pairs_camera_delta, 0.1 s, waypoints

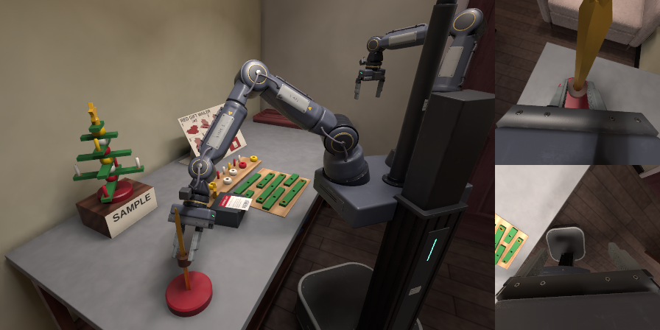R 574 -331 1253, 1 89 45, 96 -14 24, 110. L -162 228 667, -17 95 -25, -96 -11 25, 34. Base. Camera 656, -1 -89 -45

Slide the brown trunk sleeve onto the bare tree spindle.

R: position x=+0 y=+0 z=+0 | L: position x=+0 y=+62 z=+32 rotation rx=+0.0 ry=+0.5 rz=+0.5 grip=-10 | base forward=+0 left=+0 turn_left=+0.0
